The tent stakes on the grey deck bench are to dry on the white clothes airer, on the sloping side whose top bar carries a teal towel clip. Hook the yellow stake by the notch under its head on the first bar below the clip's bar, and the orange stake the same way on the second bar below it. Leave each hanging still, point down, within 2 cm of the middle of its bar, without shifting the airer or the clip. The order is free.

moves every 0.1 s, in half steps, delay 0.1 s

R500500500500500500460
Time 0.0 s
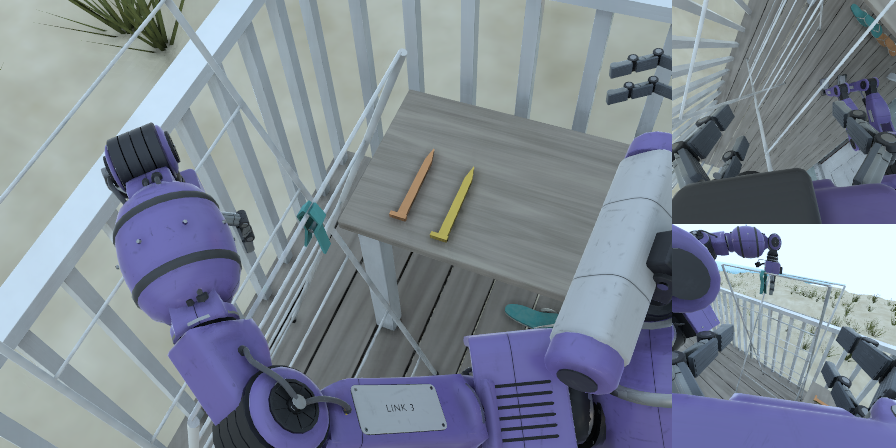C556 R572702423401507487487506599128e704724393 L420714380500600500594500535128e459673308

R496514506505502502460 L503486509504502501500
R493538515513502506460 L507466525510506503500
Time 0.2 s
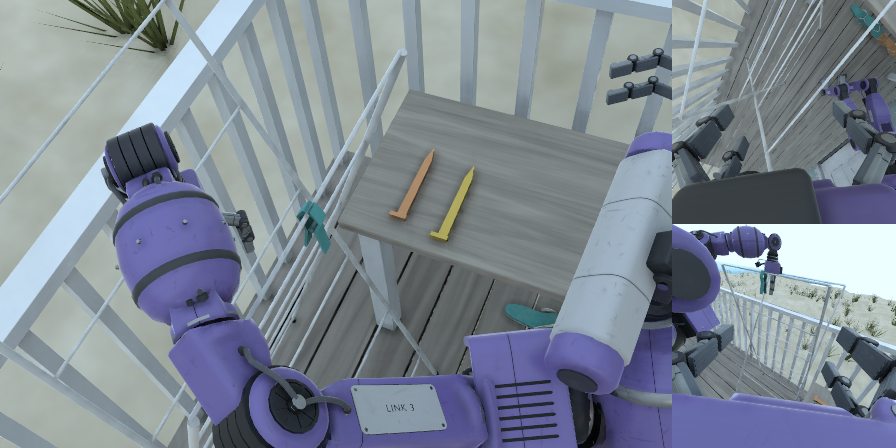C556 R572702424401507487488505599128e704724393 L420714381500600500594500535128e459673308

R488562527520502508500 L514444540515510505500
R483580538526504508460 L524426551519514506500
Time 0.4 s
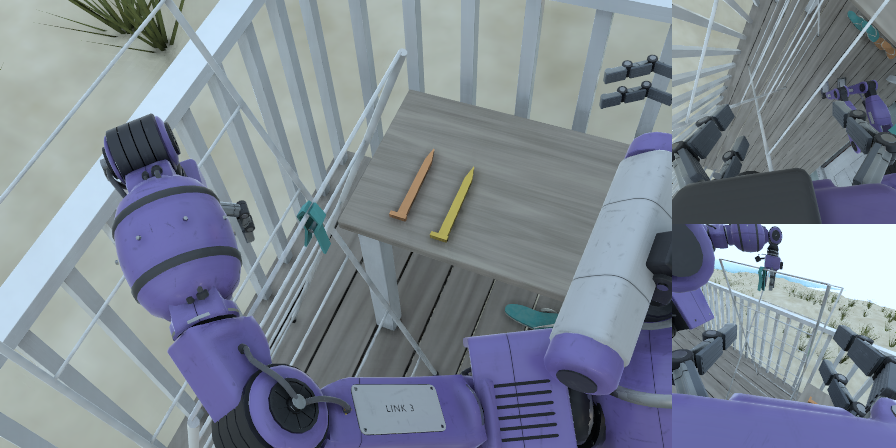C556 R571707426401505488488499599115e704726393 L421709384499600505595500532128e459673309

R481590543529502505460 L533418552523516507500e514482510
R480590545530500502460 L541420549527516510500e515484501
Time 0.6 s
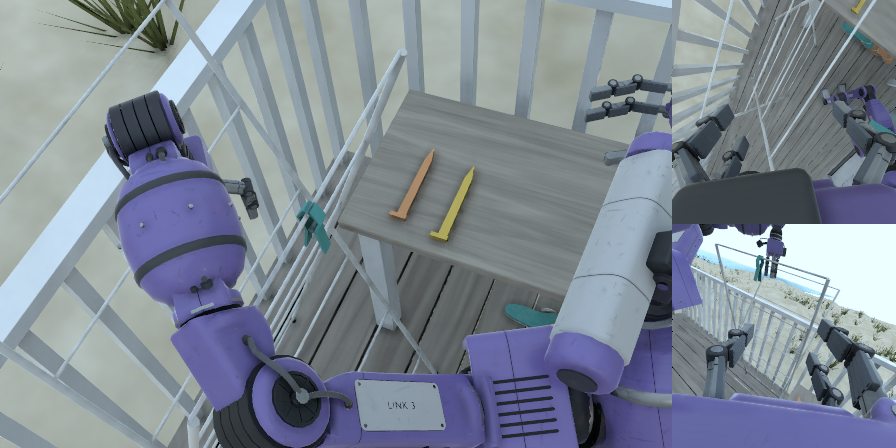C556 R569717430401503490489488599075e703729395 L424700390497599513596500526128e459672311

R479588548531500498479 L551422544527516512500e502500493
R477586550531498491500 L560426538527518512500e500504487
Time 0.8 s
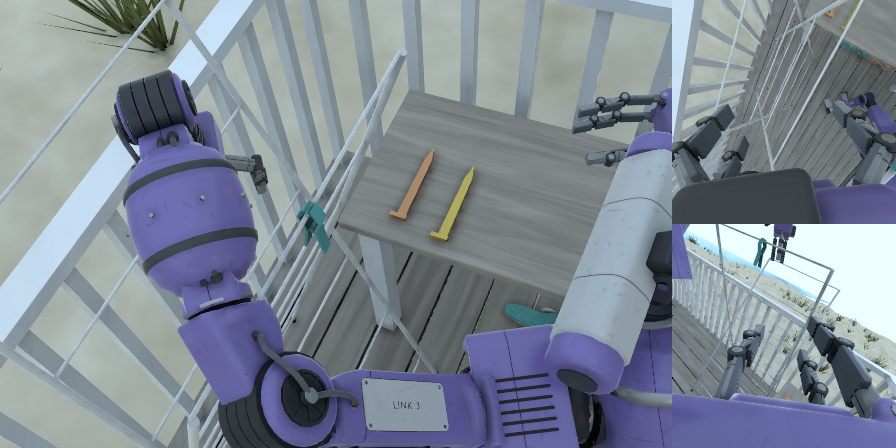C556 R567724434401503490489479597057e702732399 L428693394494598520598501522128e461669311

R476582553530496488500 L566432532528518514500e502504480
R475574551528496484500e469458555 L572436526528518514500e493514481
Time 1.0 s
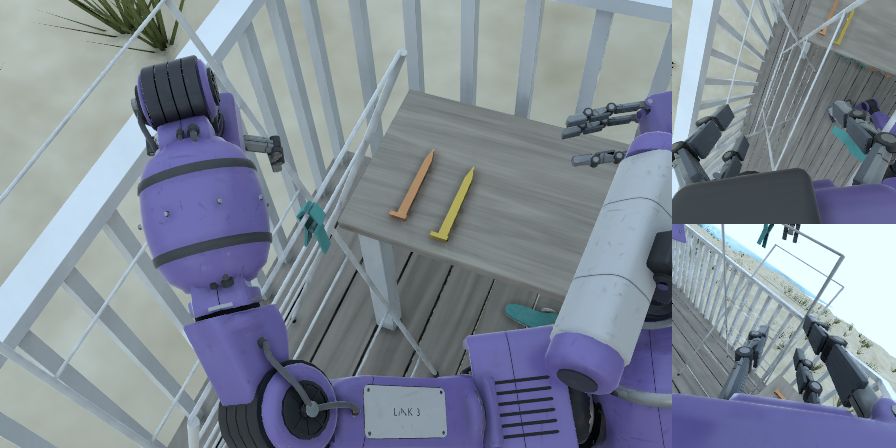C556 R564736441401507489487465593045e699732404 L436683399491594533599505514128e461670310

R476562547525496481500 L574446519525518512500e490516484
R478550541522496479500e471464544 L568456512523516511500
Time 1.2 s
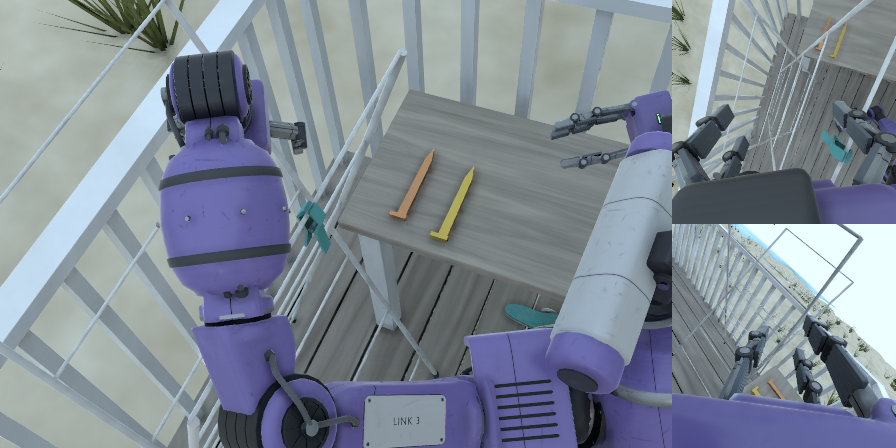C556 R561744446402514488483457588045e696729410 L445676402488589543599510508128e461671308

R482542538520496478500e475492538 L567462509520514510500
R482540538519496476500e471514544 L579464507521516512500
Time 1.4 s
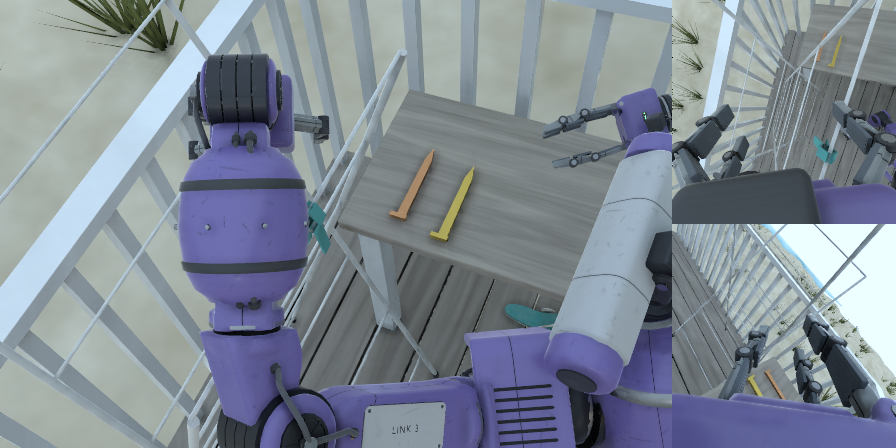C556 R559749450403523487477451584045e692725416 L452672403486585551599514503128e461672306

R477540542521496474500e466518548 L591464504524518513500e497504484
R472538541520494472500 L596466502525520512500e494514483
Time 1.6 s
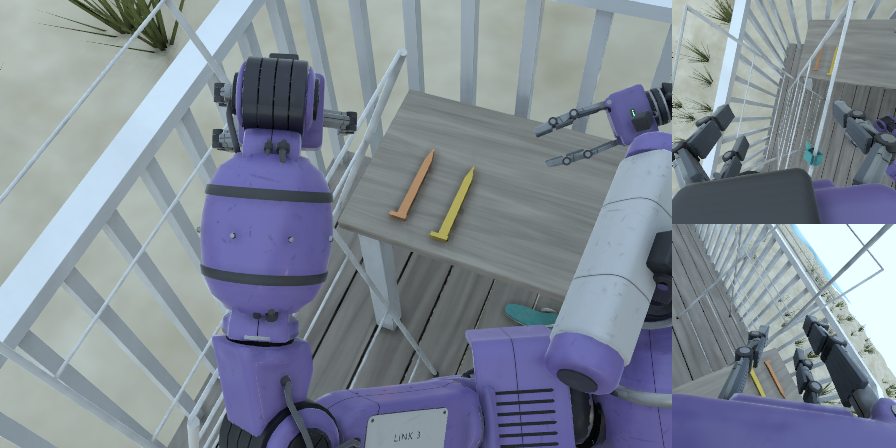C556 R557753455406532487471447580045e689727420 L461667404485580559598519498128e461672304

R473534539520494472500 L597472498525520512500e487520494
R473528537522496471500 L600474495524522513500e488516496
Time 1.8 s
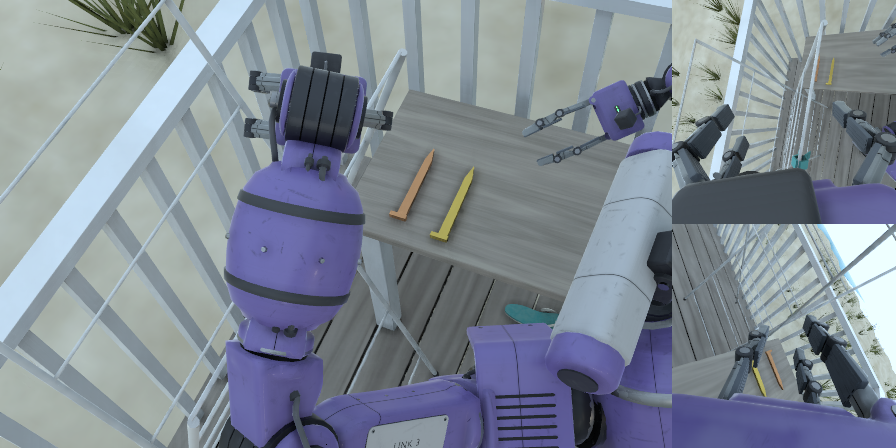C556 R553758459410543487463445575045e684730426 L472664404486573567597525493128e461673302

R474526535519496470500 L602480494523522511500
R474522535519496470500 L603482492523524511500
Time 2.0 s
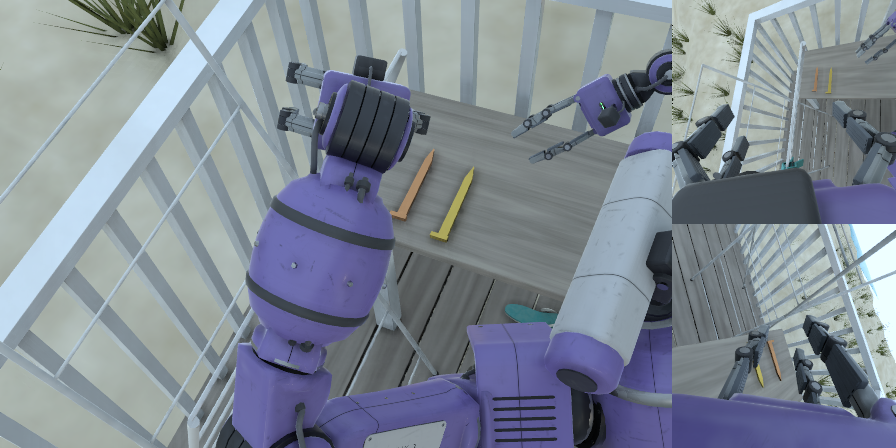C556 R550761463416553490456443569045e679730432 L483661403487566574594531488128e460675301

R472520535519496470500 L600486490523526511500
R469518534519496468500 L582492493518522509500
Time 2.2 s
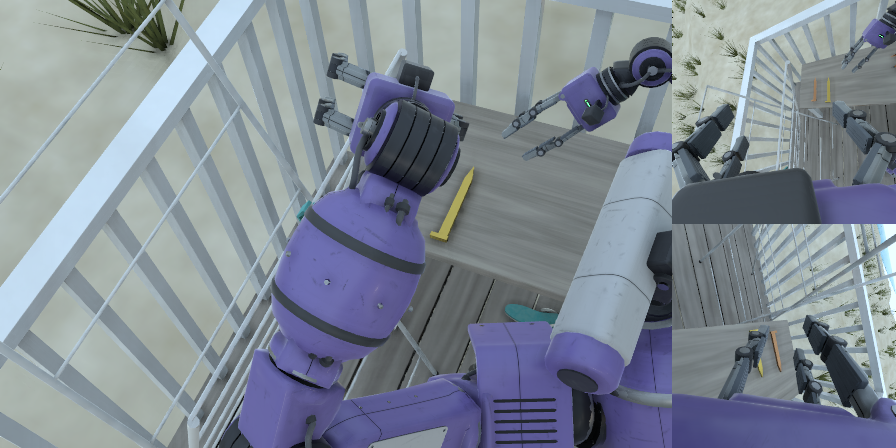C556 R547763468423563492448444564045e674731437 L495659402491558581591537483128e460675300

R467516533519496468500 L560496496512518504500
R467516533519496470500 L534498499507512502500
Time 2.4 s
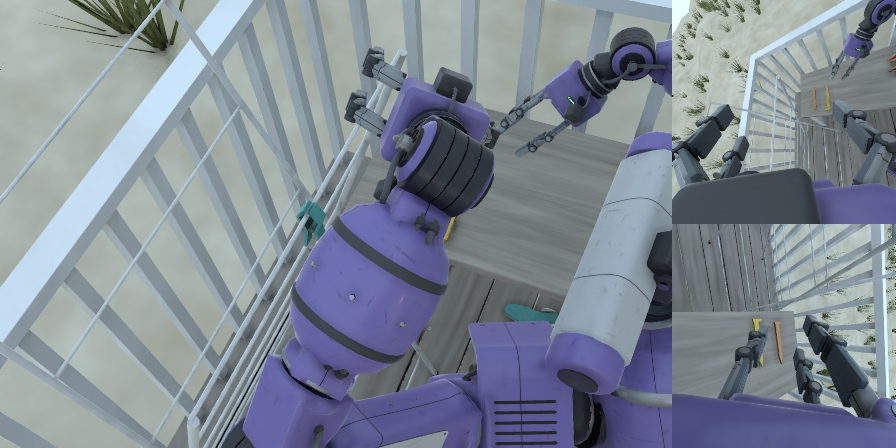C556 R544765471431572495440447560045e666731443 L503659401495553585589541479128e460676299

R466516531519496470500 L511500500
R466512529519498470500
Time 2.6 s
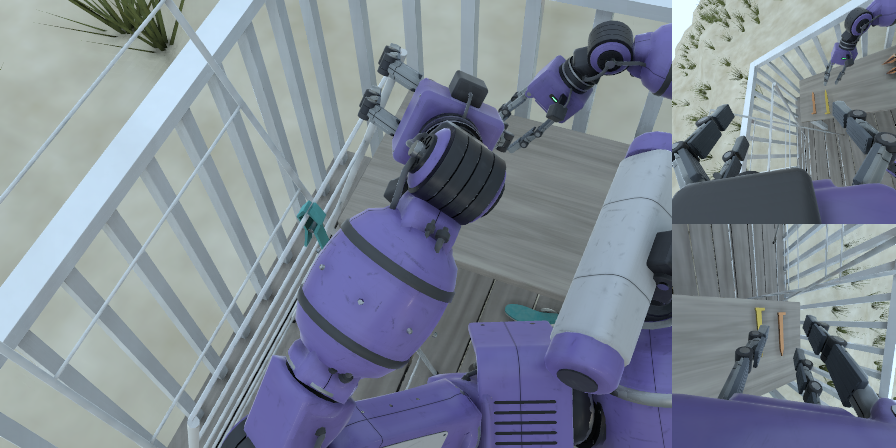C556 R540767475440580500433450555045e658731447 L506658401497551586588542477128e460676299

R466510529521498469500
R464510530522496471500
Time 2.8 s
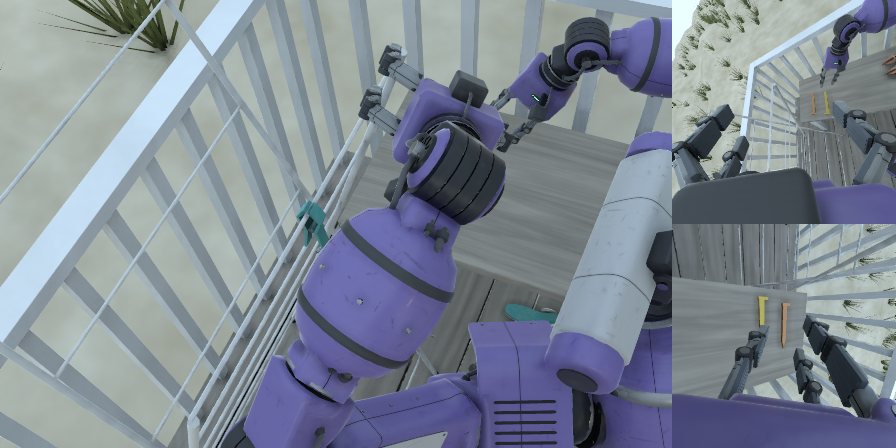C556 R536768479449586505427454551045e650730452 L506658401498551586588542477128e460676299

R461510528520496472500
R461510526519496470500
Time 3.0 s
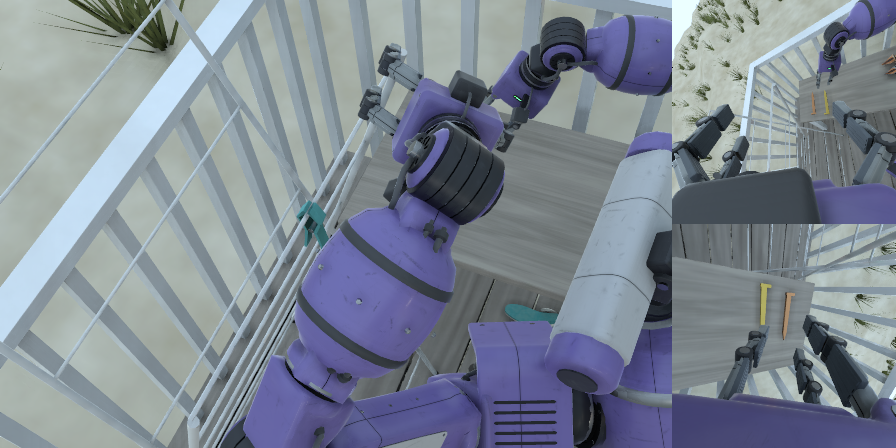C556 R532770482459591512422459546045e641729455 L506658401498551586588542477128e460676299

R461510526519496470500
R467508520517498475500
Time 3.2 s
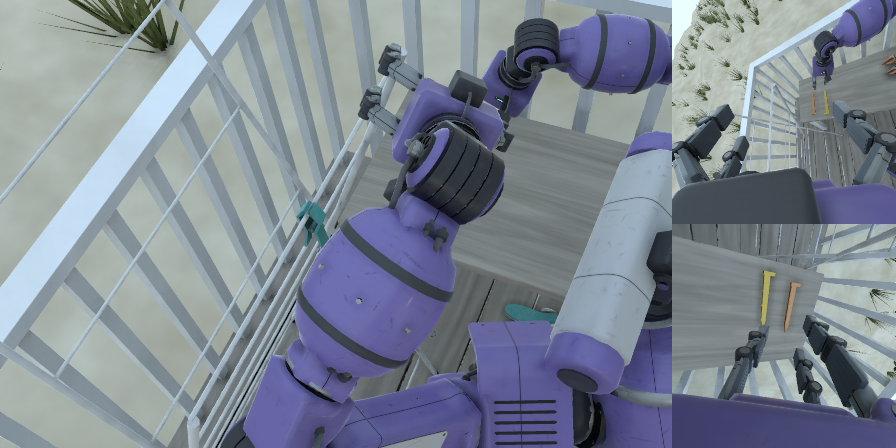C556 R528771485470594518416465542045e631727458 L506658401498551586588542477128e460676299

R475506513513498483500
R486504507507498491500
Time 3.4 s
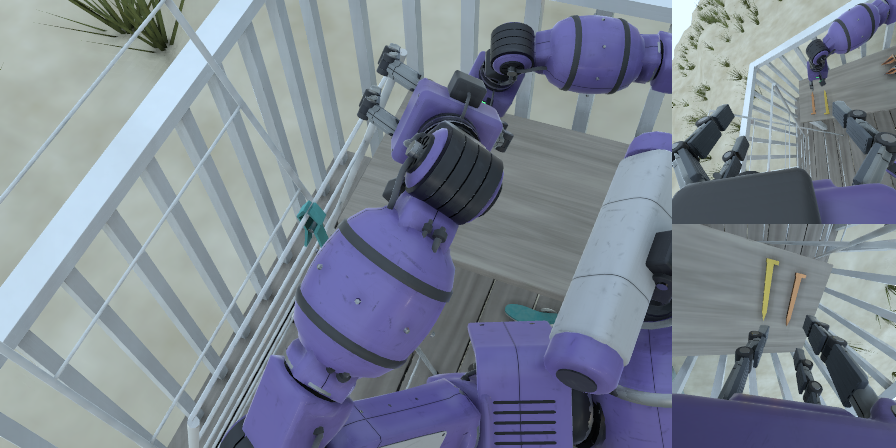C556 R525771487478595523413470540045e622725459 L506658401498551586588542477128e460676299

hold
hold
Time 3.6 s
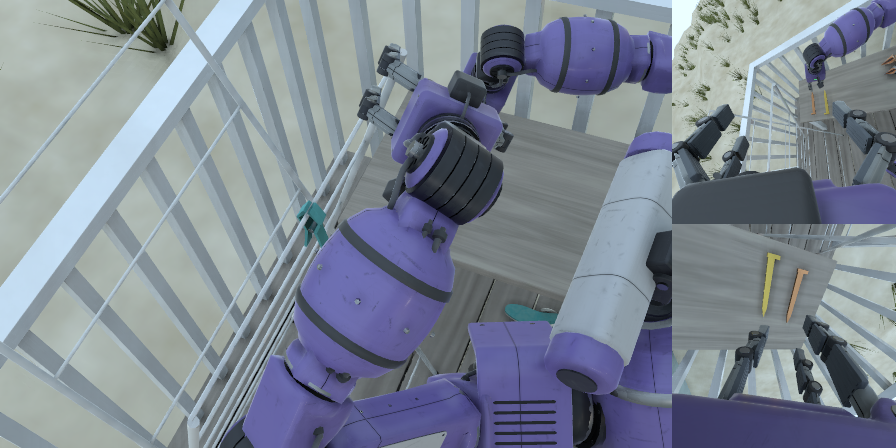C556 R523771488480595525412472539045e618724459 L506658401498551586588542477128e460676299

hold
R500502500 L500502500
R500508500e501506502 L500508500e502506499
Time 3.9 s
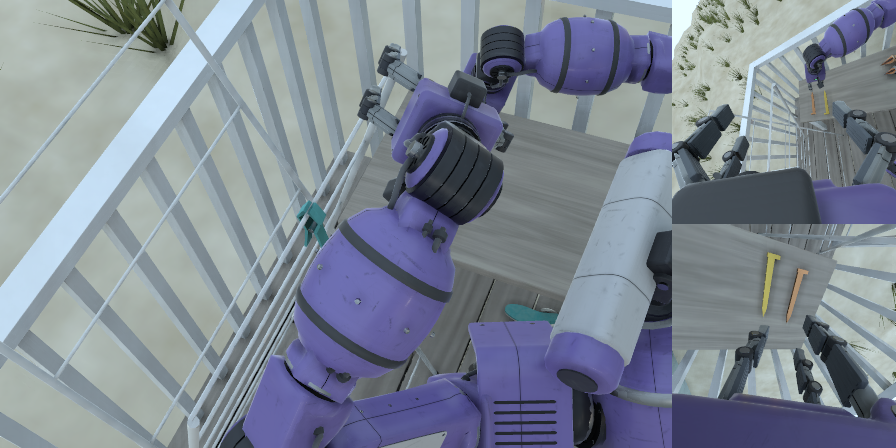C556 R523771488480595525412471539045e618724459 L506658401498551586588542477128e460676299

R500518500e499518503 L499516503e500516500
R500528500e499534504 L499526503e498526505
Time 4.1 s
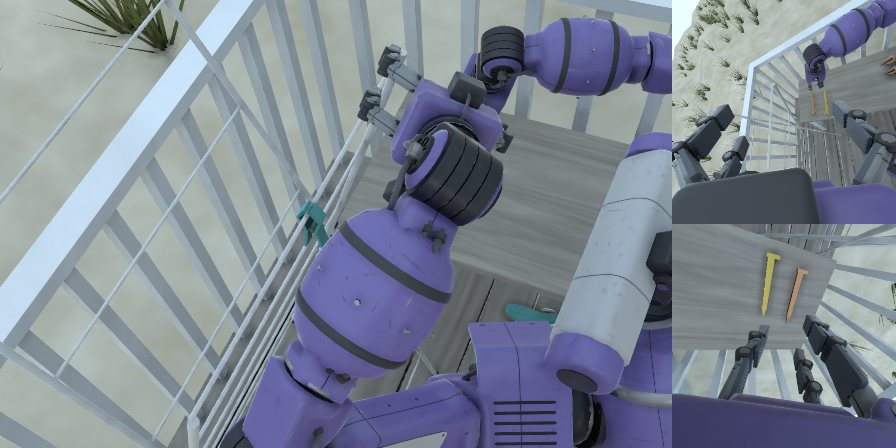C556 R523772488480595525412471539045e618725459 L506659401498551586588542477128e460677299

R500536500e498544507 L499536503e496536508
R500546500e498552507 L499544503e492544513
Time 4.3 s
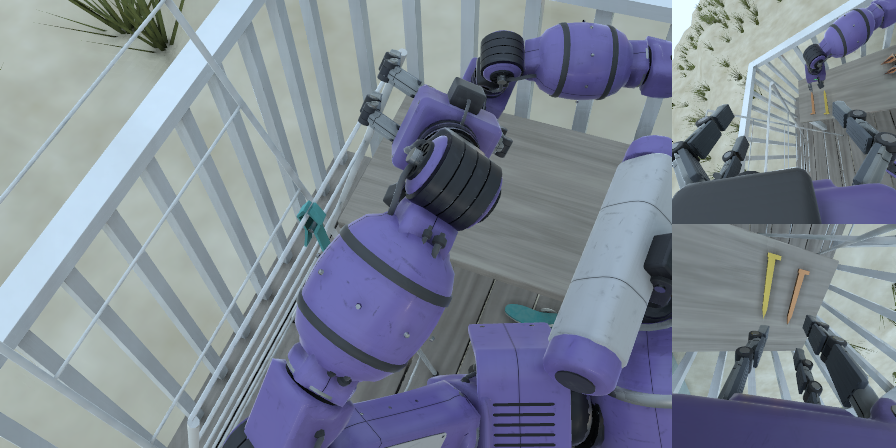C556 R523775488480595525412471539045e618728460 L506662401498551586588542477128e460679299

R500550500e498554507 L501548502e483550523
R500554500e498556507 L501552502499500498500e478552527
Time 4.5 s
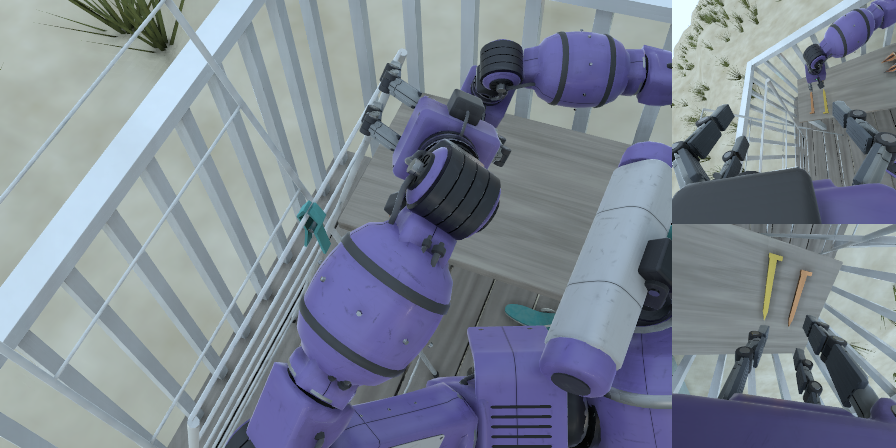C556 R523781488480595525412471539045e618734460 L506667402498551586588542477128e459685300

R500548500e498550507 L498548501e484548520
R500538500e498544507 L498538501e494540513
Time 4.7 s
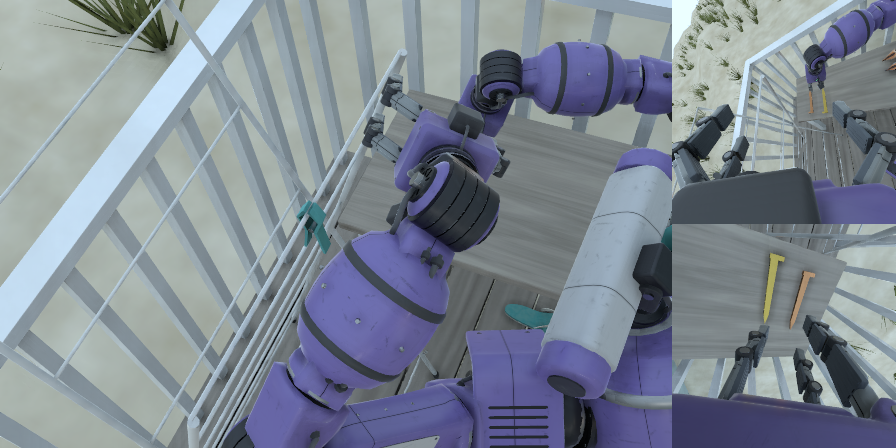C556 R523785488480595525412471539045e618741461 L506671402498551586588542477128e456690304

R501536502e498542507 L500536500e495540515
R501540502e497546510 L500540500e491542518
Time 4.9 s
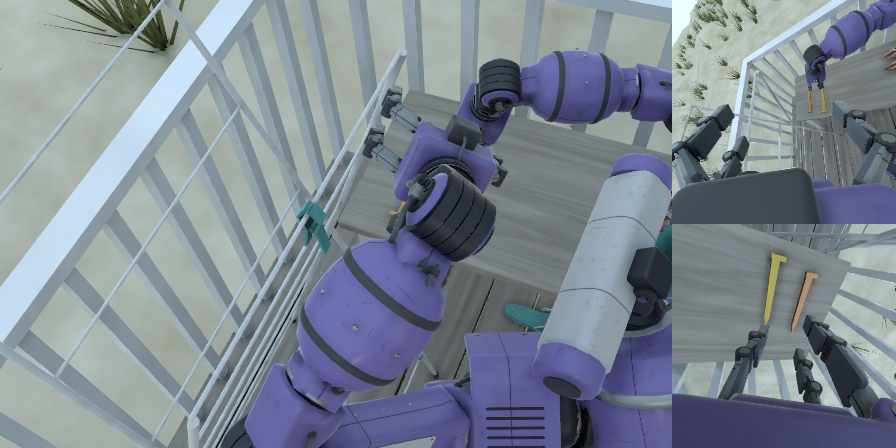C556 R523791488480595525412471539045e618746462 L506677402499552586588541477128e455695305

R498540501e497546510 L499542503498500501500e491542518
R498538501e497546510 L499538503e493540517
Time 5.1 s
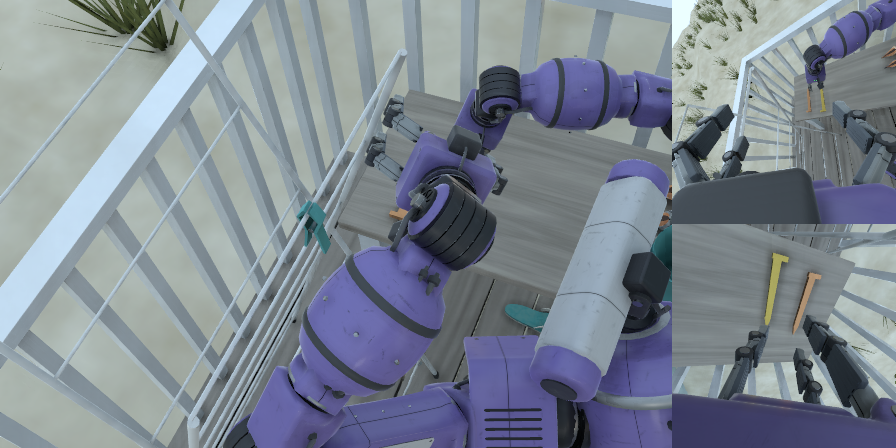C556 R523796488480595525412471539045e618751463 L506682402499551586588541477128e454700307

R500538500499500498500e497544510 L500536500e493542517
R502542499e498548511 L500540500e490546520
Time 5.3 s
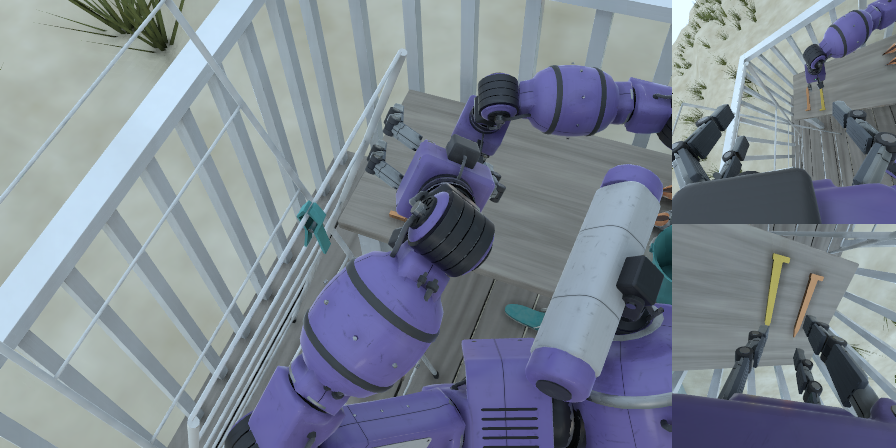C556 R523800488480595525412471539045e618756464 L506686402498552585588541477128e453705309

R500544500e500552511 L501544502e490548520
R498540501e500550511 L501542502e492546520
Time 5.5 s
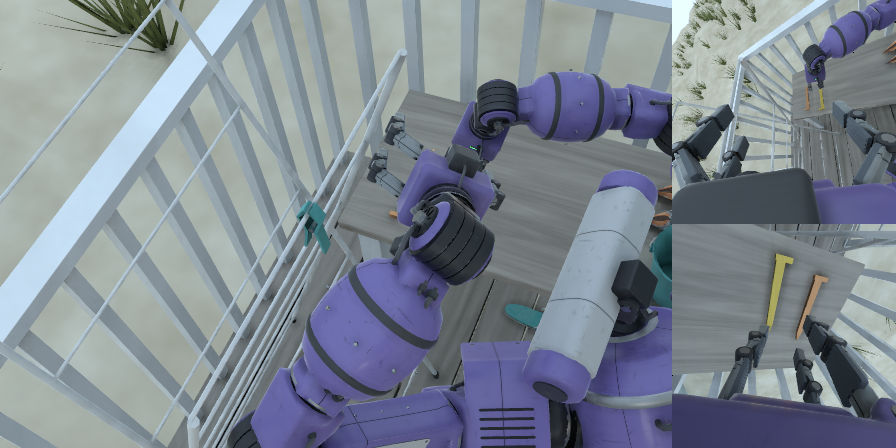C556 R523805488481595525412472539045e618761465 L506690402498552586588541477128e452710311

R498540501e500548511 L500542500e492546520
R500538500e500548511 L500540500e494544519
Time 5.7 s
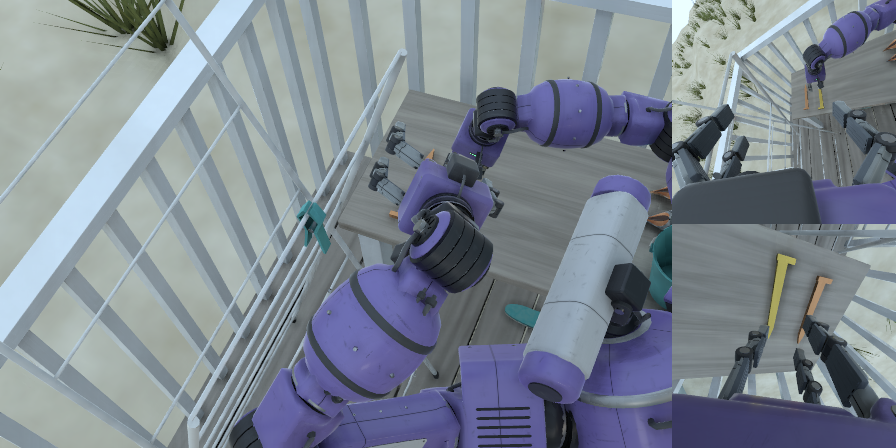C556 R523809488481595525412472539045e618767466 L506695403498552585588541477128e451715313

R500540500e500550511 L500540500e494544519
R500540500e500550511 L500538500e496544518
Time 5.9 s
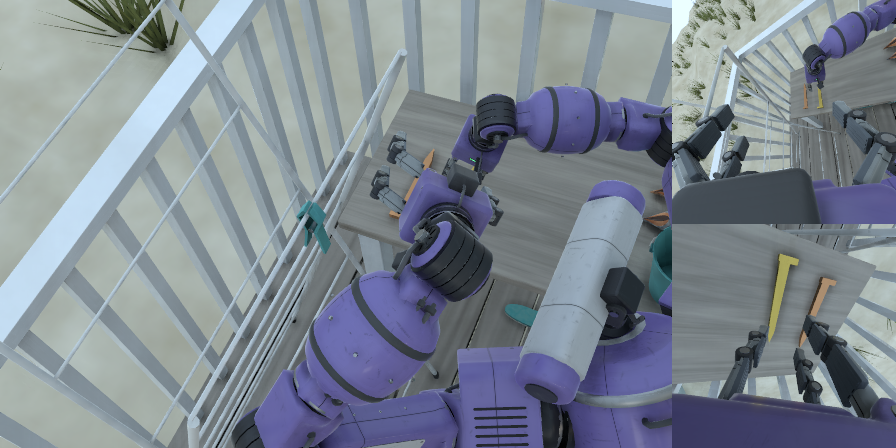C556 R523813488481595525412472539045e618772468 L506699402498552586588541477128e450720316

R500538500e500550513 L500538500e497544516
R500538500e498550513 L502540499e496544514
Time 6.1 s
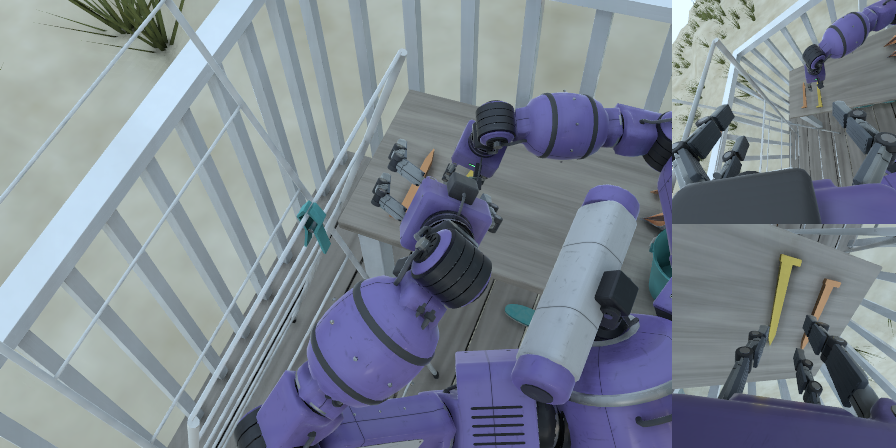C556 R523818488481595525412472539045e618778469 L506704402498552585588541477128e449725318

R500538500e498550513 L501538497e497544516
R500540500e498552513 L499540498e495546517
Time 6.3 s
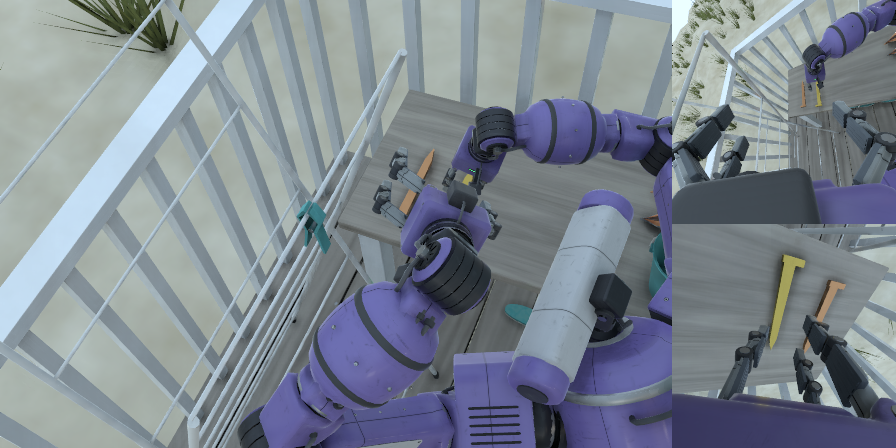C556 R523822488481595525412472539045e617783470 L506709402499552585588541476128e449730319

R500540500e498552513 L499542498e495546517
R500538500500500500500e498552511 L501538497e498542513
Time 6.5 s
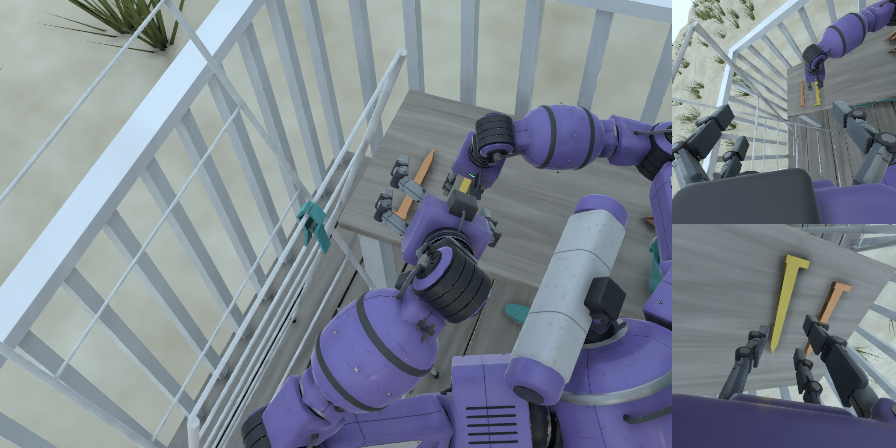C556 R523827488481595525412472539045e617789472 L506713402498552585588541477128e448735321

R499530498e498546511 L501530497e500538513
R499520498e498538511 L503522497503500501500e502532512
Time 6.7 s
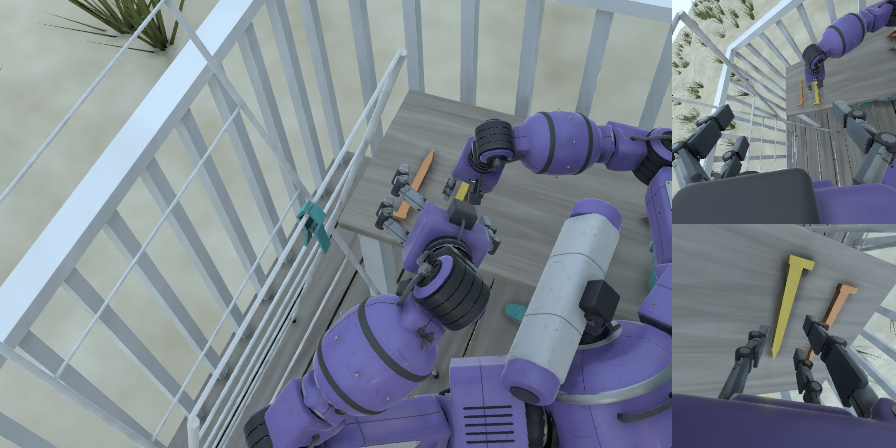C556 R523831488480595525412472539045e617795473 L506718402498552585588541477128e448740323

R500512500e498526507 L501516497e501520508
R500506500500500500500 L501506497
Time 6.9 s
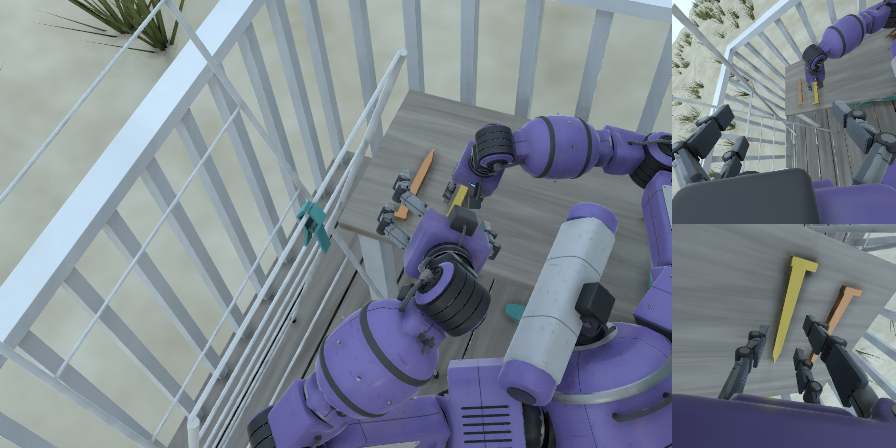C556 R523833488480595525412472539045e616799474 L506720402498552586588541477128e448744324

hold
hold
